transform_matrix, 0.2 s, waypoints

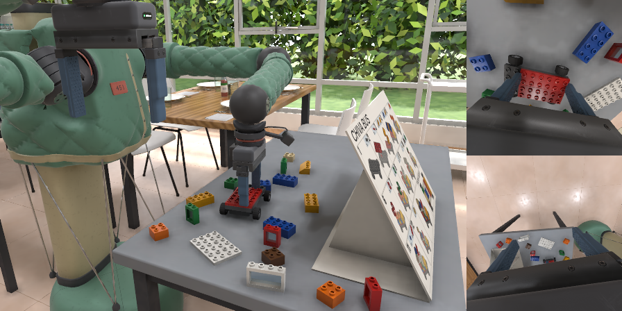R 599 -699 1065, 0 0 -100, -100 3 0, 107. L 666 -315 791, 0 0 -100, -3 -100 0, 88. Base. Camera 874 -1083 1154, -29 90 -32, 95 30 -2
right matrix: -0.028 -1.000 -0.004 0.599 -1.000 0.028 -0.001 -0.699 0.001 0.004 -1.000 1.065; gripper: 0.107
left matrix: 1.000 -0.029 0.000 0.666 -0.029 -1.000 -0.003 -0.315 0.000 0.003 -1.000 0.791; gripper: 0.088
base: 0.000 0.000 0.000

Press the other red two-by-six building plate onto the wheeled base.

right matrix: -0.028 -1.000 -0.004 0.598 -1.000 0.028 -0.001 -0.699 0.001 0.004 -1.000 1.065
left matrix: 1.000 -0.029 0.001 0.666 -0.029 -1.000 -0.003 -0.315 0.001 0.003 -1.000 0.791; gripper: 0.077
